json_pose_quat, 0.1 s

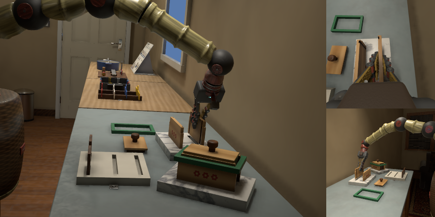R 814 -4 110, -6 55 -83, 99 11 0, 10. Camera 501 -1336 439, 13 97 -21, 99 -12 8
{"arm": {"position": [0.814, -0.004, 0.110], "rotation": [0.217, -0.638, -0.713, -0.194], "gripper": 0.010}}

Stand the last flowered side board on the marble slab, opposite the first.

{"arm": {"position": [0.815, -0.003, 0.108], "gripper": 0.000}}
